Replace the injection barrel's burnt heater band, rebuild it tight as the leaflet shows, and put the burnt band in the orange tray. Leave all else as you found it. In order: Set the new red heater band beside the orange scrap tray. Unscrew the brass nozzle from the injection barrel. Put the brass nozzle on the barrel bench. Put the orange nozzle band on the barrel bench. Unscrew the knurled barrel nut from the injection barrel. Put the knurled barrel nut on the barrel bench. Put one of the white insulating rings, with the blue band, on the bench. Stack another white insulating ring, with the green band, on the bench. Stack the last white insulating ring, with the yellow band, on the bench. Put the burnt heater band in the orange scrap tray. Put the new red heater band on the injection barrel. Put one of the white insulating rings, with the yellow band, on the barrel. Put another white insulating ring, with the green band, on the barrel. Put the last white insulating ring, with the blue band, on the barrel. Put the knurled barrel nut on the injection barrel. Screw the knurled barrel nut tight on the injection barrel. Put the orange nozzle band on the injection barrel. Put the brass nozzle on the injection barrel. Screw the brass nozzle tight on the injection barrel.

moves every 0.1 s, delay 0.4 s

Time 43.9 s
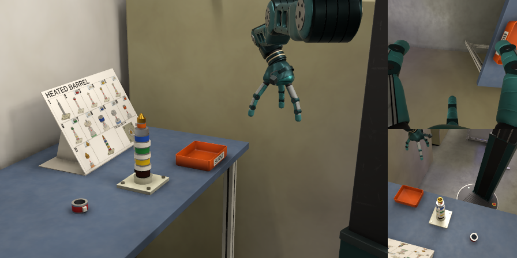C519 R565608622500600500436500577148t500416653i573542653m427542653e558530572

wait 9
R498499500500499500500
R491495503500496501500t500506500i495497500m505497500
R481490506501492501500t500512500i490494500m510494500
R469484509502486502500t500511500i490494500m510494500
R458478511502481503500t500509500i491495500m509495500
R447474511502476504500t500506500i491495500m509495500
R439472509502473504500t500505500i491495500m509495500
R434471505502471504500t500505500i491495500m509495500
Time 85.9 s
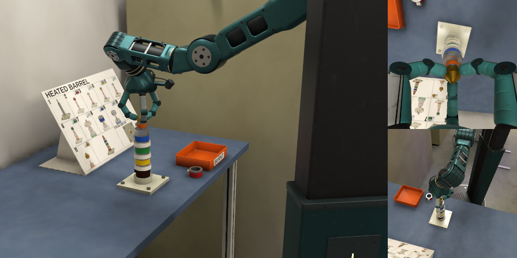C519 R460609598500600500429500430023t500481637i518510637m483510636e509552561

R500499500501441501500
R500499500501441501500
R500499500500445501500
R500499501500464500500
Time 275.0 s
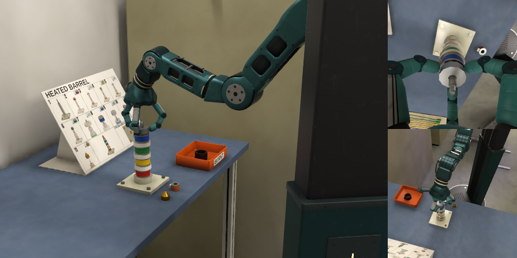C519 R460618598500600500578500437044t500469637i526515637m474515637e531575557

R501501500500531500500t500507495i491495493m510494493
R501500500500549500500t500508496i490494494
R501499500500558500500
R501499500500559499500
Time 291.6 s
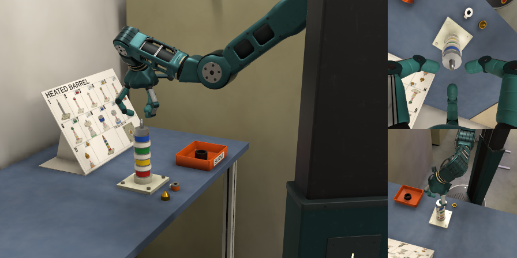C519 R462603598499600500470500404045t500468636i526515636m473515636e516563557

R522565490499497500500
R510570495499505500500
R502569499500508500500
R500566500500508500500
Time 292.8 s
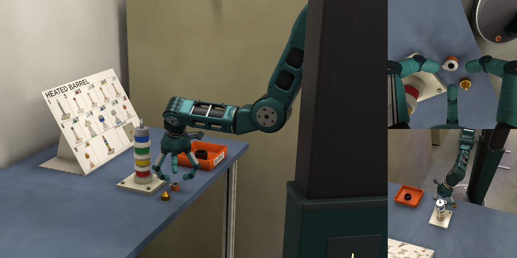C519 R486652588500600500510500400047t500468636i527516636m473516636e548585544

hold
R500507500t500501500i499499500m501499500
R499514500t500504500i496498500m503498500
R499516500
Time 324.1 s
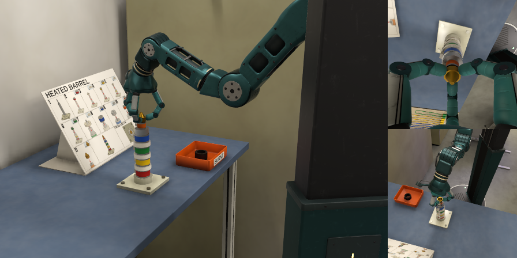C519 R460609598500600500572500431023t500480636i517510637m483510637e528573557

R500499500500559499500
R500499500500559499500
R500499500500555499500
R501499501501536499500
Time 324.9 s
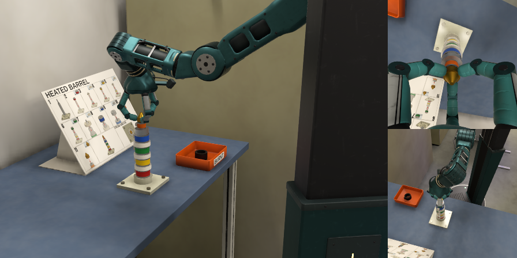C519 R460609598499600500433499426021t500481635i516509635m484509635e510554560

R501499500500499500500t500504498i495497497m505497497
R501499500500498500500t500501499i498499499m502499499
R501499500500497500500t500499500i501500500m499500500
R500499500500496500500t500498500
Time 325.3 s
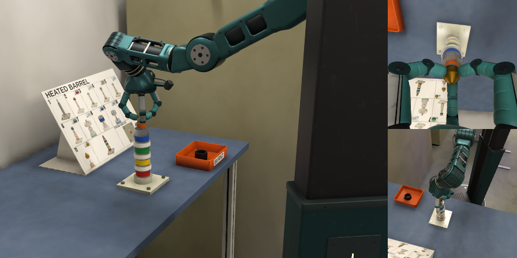C519 R460609598500600500424500435021t500481635i516509635m484509635e508551561

R500499500500491500500t500498500i501501500m499501500
R500500500500472501500t500498500i502501500m498501500
R500500500499453501500
R501501500500443500500i501501499
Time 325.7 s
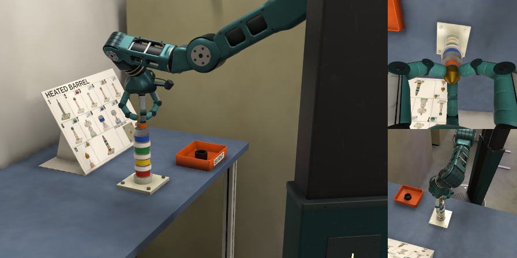C519 R460609598500600500425500434023t500480636i517510636m483510636e508551561

R501500500500442500500t500499500
R502500500500441500500i501501500m499501500
R501500500500441501500t500499501i501501501
R501500501501441501500
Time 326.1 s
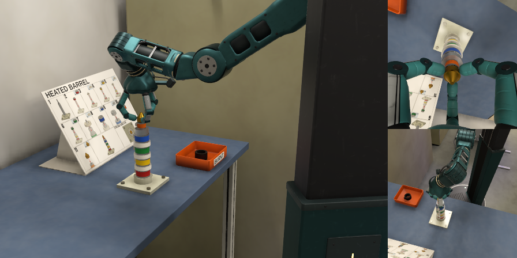C519 R460609598500600499454499411028t500478636i519511636m481511636e513559558

R500500501501445501500
R500500501500465500500
R500500500500486500500
R500500500
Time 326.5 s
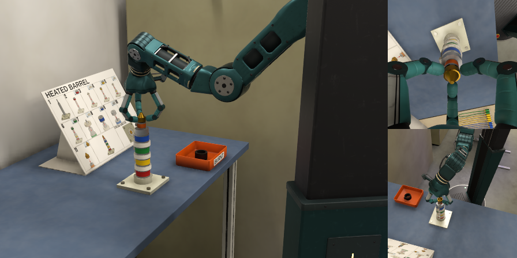C519 R460609598500600499534499406030t500477636i520511636m480512636e524570556

hold
Rt500503500i498499500m502499500
R501500500499502500500t500505500i496498500m504498500
R501500500499503500500t500505500
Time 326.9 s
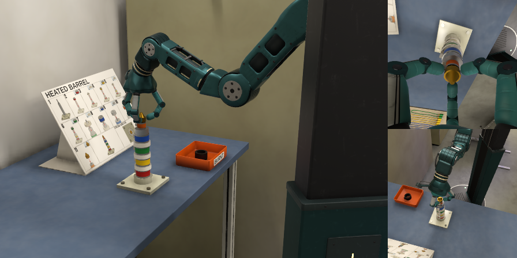C519 R460609598500600500577500436031t500476636i520512636m480512636e528573558

R500500500500504500500t500501500i496498500m504498500
R500500500500509500500t500501499i498499499m502499499
R500500499500527500500t500503497i495497496m505497496
R500500499500546500500t500507495i491495493m509495493
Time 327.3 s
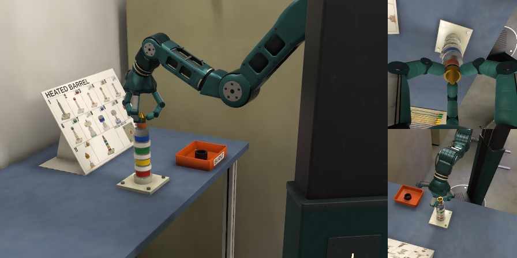C519 R460609598500600500576500435026t500479636i519511636m481511636e529573558

R500500500500557500500t500506496i492495494m508495494
R499499500500559499500m508495495
R499499500501560499500t500507496i491495494m510494494
R499499500501559499500
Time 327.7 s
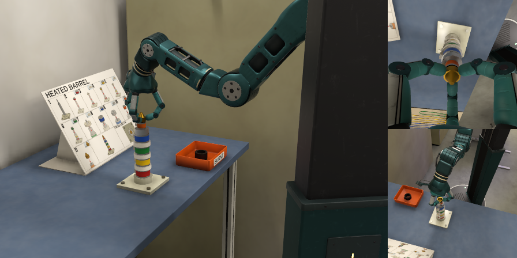C519 R461609598500600499563500423023t500480636i517510636m483510636e527572557

R499499500500559500500
R500499500500556499500
R500499501500536499500
R501499501500515499500
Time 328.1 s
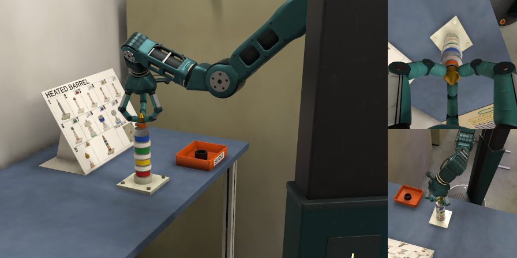C519 R460609598499600499488499401021t500481635i516509635m484509635e518565556

hold
hold
R501499501499498500500t500504498i494496497m506496496
R500499500499497500500t500501499i498499499m502499499
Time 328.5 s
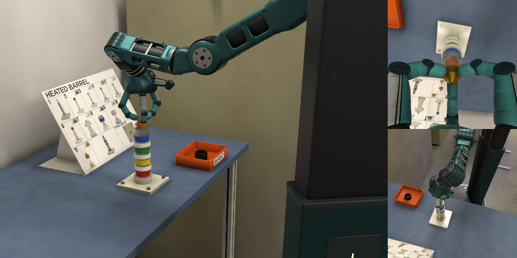C519 R460609598500600501426500433021t500481636i516509635m484509635e508552561

R500499500500496500500t500499500i501500500m499500500
R500499500500491500500t500498500
R500500500500473500500t500498500i501501500m499501500
R500501500500454500500t500498500i502501500m498501500
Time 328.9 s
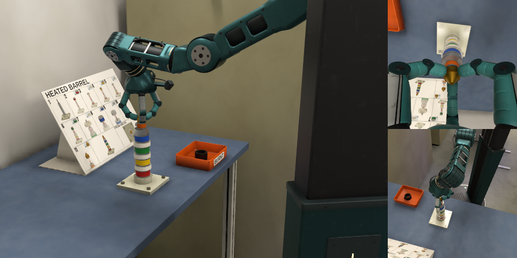C519 R460609598500600500424500435021t500481636i516509635m484509635e508551561

R501501500500443500500t500498500i502501499
R501500499500441500500
R502500500500441500500
R501500500500441500500i501500501m499501500
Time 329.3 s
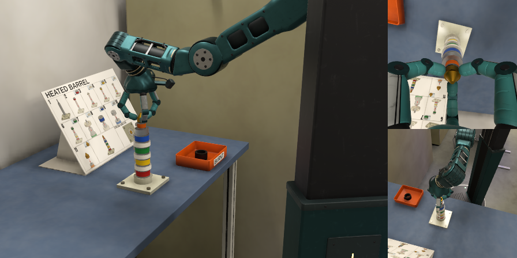C519 R460609598500600500437500422025t500478636i518510636m483510636e510555560

R501500501500441501500
R500500501500445501500
R501500501500465501500
R501500500500486500500
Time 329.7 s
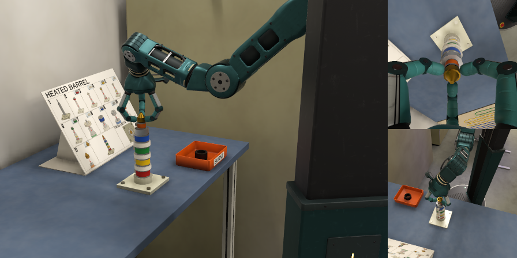C519 R460609598500600499514499401029t500477636i520511635m481511636e521568556

R500500500500497500500
hold
R500500500
Rt500503500i498499500m502499500
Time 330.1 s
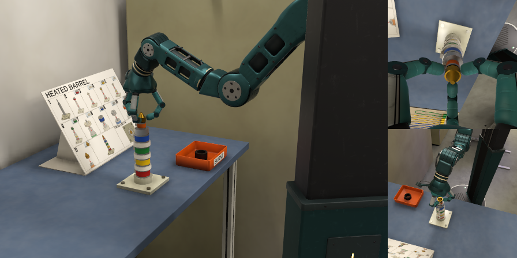C519 R460609599500600500575500434030t500476636i520512636m480512636e528573558

R501500500500502500500t500505500i496498500m504498500
R501500500500503500500
R500500500500505500500t500499500i496498500m504498500
R500500499500509500500t500501499i498499499m502499499
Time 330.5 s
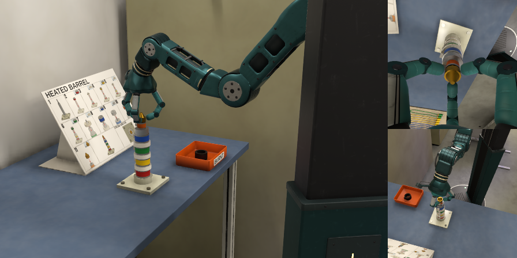C519 R460609598500600500577500436030t500476636i520512636m480512636e529573558

R500501499500527500500t500505497i494497496m506496496
R500501500500546500500t500508495i490494492m510494492
R500500500500557500500t500507496i491495493m509495493
R500499499500559499500t500507496i490494493m510494493
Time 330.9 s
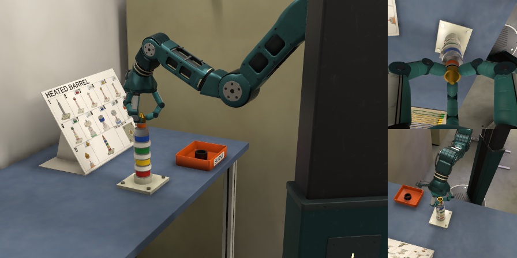C519 R460609599500600500574500433024t500479636i517510636m483510636e528573557

R500499500500559499500
R500499500500559500500
R500499500500559500500
R500499500500555499500
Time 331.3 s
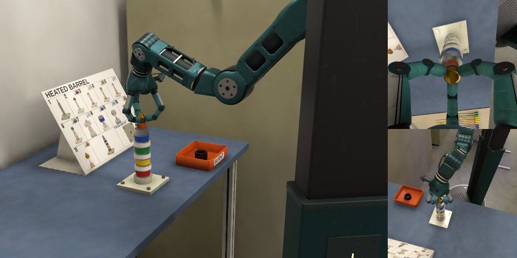C519 R460609598499600499529499404021t500481635i516509635m484509635e524570556

R500499500500536499500
hold
R501499500500503500500
hold
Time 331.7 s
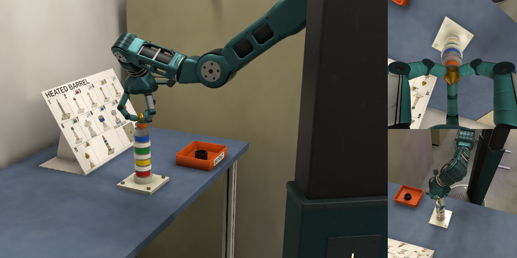C519 R460609598499600500448499414021t500481635i516509635m484509635e512558558

hold
R500499500500498500500t500505497i492496495m508496495
R500499500500497501500t500502499i497499499m503498499
R500499500500495501500t500499500i501500500m499500500
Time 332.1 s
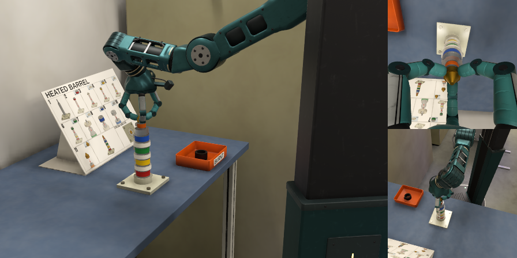C519 R460609598500600500424500435021t500481635i516509635m484509635e508551561

R500499500500491500500t500499500m499501500
R500500500500473500500t500498500i502501500m499501500
R500501500500454500500t500498499m498501499
R501501500500443500500i502501499
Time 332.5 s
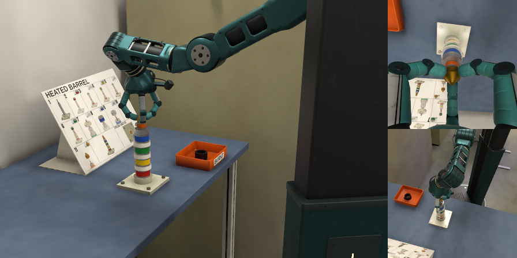C519 R460609598500600500425500434021t500481635i516509635m484509635e508551561

R501499500500441500500t500499500
R502499500500441500500
R501500500500441501500i501500501m500500501
R501501501500441501500t500499501m499500501
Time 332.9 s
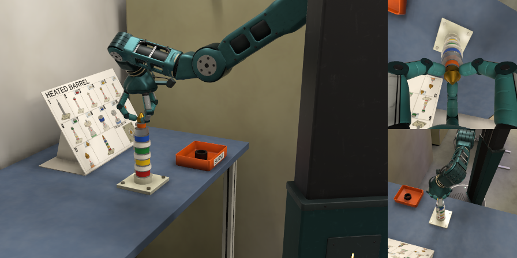C519 R460609598500600499453499412026t500478635i518510636m482511636e513559558

R500501501501445501500
R500500501501464501500
Ri501500500
hold
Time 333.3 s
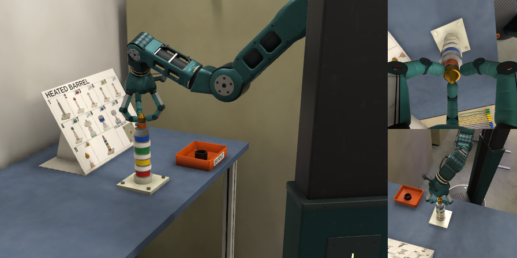C519 R460609598500600499534499406029t500477635i520511635m481511635e524570556

hold
hold
Rt500503500i498499500m502499500
R501500500500502499500t500505500i496498500m504498500
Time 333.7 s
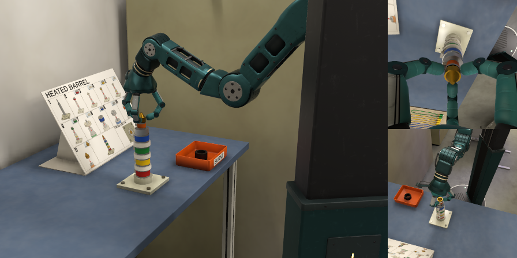C519 R460609599500600500577501436030t500476636i520512636m480511636e529573557

R501500500500505499500
R500500500500510500500t500499500i496498500m504498500
R500500499500527500500t500501499i498499499m502499499
R501500499500546500500t500504497i495497496m506497496
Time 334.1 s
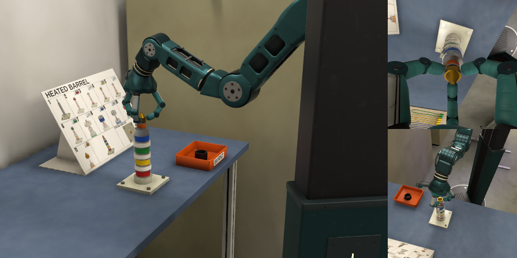C519 R460609598499600500576500435030t500477636i520512636m480511636e529573558

R500500500500557500500t500507496i492496494m508495494
R499500500500559500500t500507496m509495494
R499499500500559500500t500508496i492495495m510494494
R499499500500559500500m510494493
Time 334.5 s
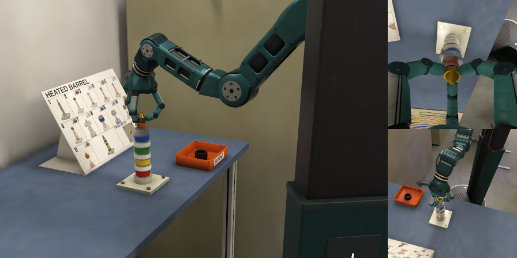C519 R460609598500600500563500423024t500479636i517510636m483510636e527572557

R499499501500559499500
R500499501500555499500i491495494
R501499501500536499500
R501499501500515500500
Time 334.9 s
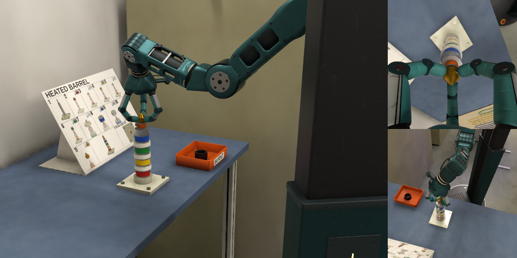C519 R460609598499600499487499401021t500480636i516509635m484509636e518565556

hold
hold
R501499501499498500500t500506497i494496496m508495495
R501499501499497500500t500502499i498499499m503498498
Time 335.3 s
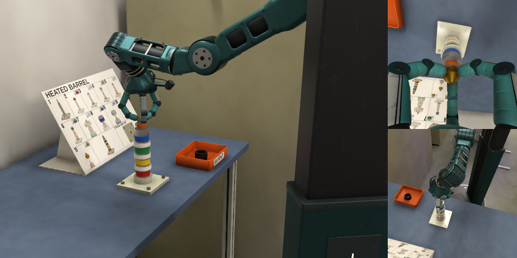C519 R460609598500600500426500433021t500480636i516509635m484509636e508552561

R501499501500495500500t500499500i501500500m499500500
R501499501500490500500t500498500
R500500500499472500500t500498500i501501500m498501500
R500501500499454501500t500497500i502501500
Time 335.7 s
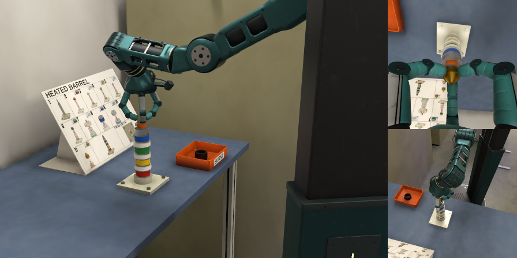C519 R460609598500600500424500435021t500480636i516509635m484509636e508551561

R501501500500443501500m498501500
R501500500500441500500
R501500500501441500500
R500500500500441500500i501501500
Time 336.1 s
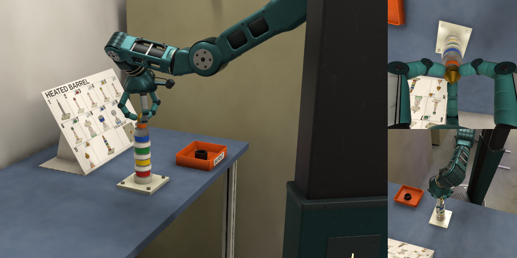C519 R460609598500600500437500422025t500478636i517510636m482510636e510555560

R501500500500441500500m499501500
R500500501500445501500
R501500501500464501500
R501500500500486501500
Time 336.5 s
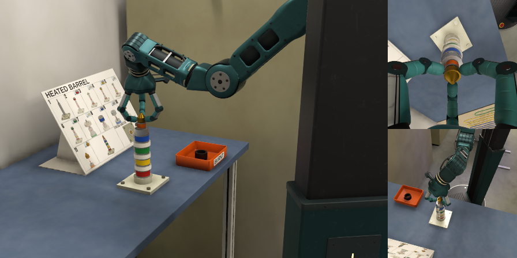C519 R460609598500600499514499401029t500476636i519511636m480511636e521568556

R500500499
hold
hold
hold
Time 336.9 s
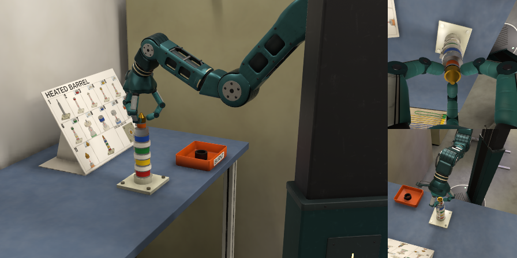C519 R460609599500600500575500434031t500476636i520512636m480512636e528573557

R501500501500501500500t500505500i496498500m504498500
R501500501500502500500
R500500500500505500500t500505500m504498500
R500500499500510499500t500499500i499500500m501500500
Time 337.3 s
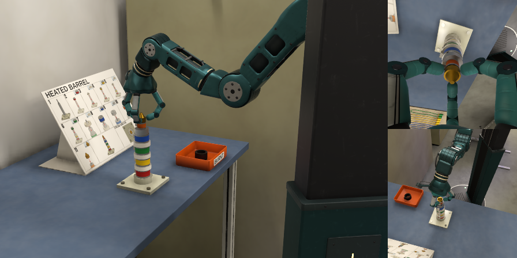C519 R460609598500600500577500436031t500476636i520512636m479512636e529573557

R500500499500527499500t500502498i496498497m505497497
R500500499500546500500t500506496i492495494m509495494
R500500500500557500500m508496494
R499499500500559500500t500506496i492495495m508495494
